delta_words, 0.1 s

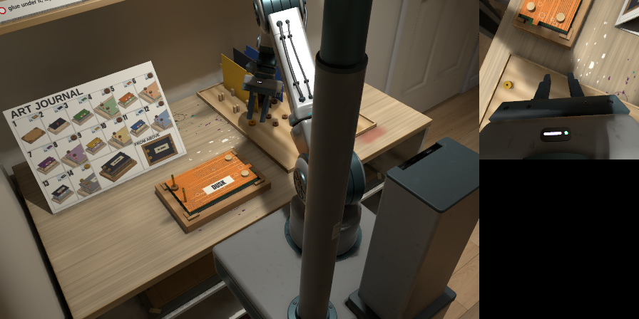R 9 769 1068, -23 85 -47, -88 2 47, 34. Base. Camera 863, -4 66 75, 100 5 0

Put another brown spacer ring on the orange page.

R right 27 down 13 away 29 tipaway 1 cw 9 B500500500
